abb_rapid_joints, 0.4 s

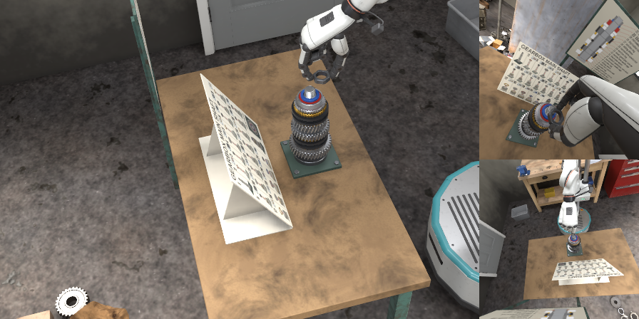R joints 5 16 85 -13 48 -12, 742 -42 322, 0 0 -100, 99 -10 0, 25, tips 21 35 176, 21 98 178, 9 64 89, -14 60 80, -31 60 72. Torso joints 492. Camera 1065 1255 1510, -4 -66 -75, -98 15 -9
MoveAbsJ [5.3,16.5,85.4,-12.9,47.7,-11.5], vmax, fine, tool0;
g_MoveTo 24.5;
Set_thumb [21.1,35.5,176.1];
Set_index [21.3,98.1,177.8];
Set_middle [9.3,64.4,88.7];
Set_ring [-14.4,59.9,79.6];
Set_little [-31.3,60.0,72.4];
Set_torso [491.5];

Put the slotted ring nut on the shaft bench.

MoveAbsJ [1.3,13.7,89.9,-31.9,50.0,18.0], vmax, fine, tool0;
g_MoveTo 9.2;
Set_thumb [22.4,48.7,173.3];
Set_index [22.8,84.7,175.0];
Set_middle [9.4,64.4,88.6];
Set_ring [-14.7,60.3,79.2];
Set_little [-30.7,59.9,72.4];
